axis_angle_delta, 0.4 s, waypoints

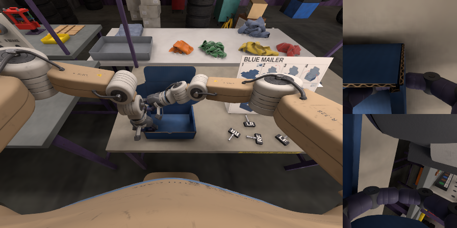R 435 160 113, 9 84 -53, -18 54 82, 0, tips 0 -8 128, 0 4 128. L 354 120 25, 9 -5 -99, 1 100 -5, 4, tips 0 12 129, 0 -9 129. Base. Head 0 55. Camera 94 0 551, 57 0 -82, 0 -100 0

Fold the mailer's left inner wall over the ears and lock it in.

right position: -0.1 -0.6 -1.5; thumb: 0.0 0.6 -0.4; index: 0.0 -1.0 -0.7
left position: 0.0 0.0 -0.2; rotation: -0.48 0.84 -0.27 0.1; gripper: 0.0; thumb: 0.0 -1.5 -1.1; index: 0.0 2.2 -1.3
base: 0.0 0.0 0.0
